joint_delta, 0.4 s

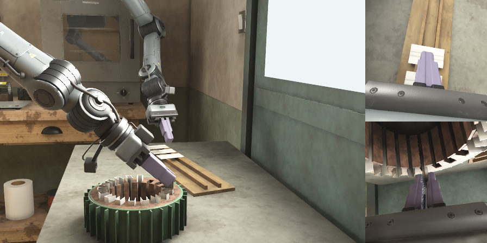R joints 12 53 -52 83 -9 -4 50, 503 -319 98, 64 36 -68, -49 87 0, 10. L joints 18 49 -84 101 9 -19 -140, 339 115 76, 49 -51 -71, -73 -69 0, 0. Torso joints 652. Base. Camera 785 -1033 353, -32 93 -18, 94 33 1

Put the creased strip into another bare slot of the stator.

R511518507536465465521499
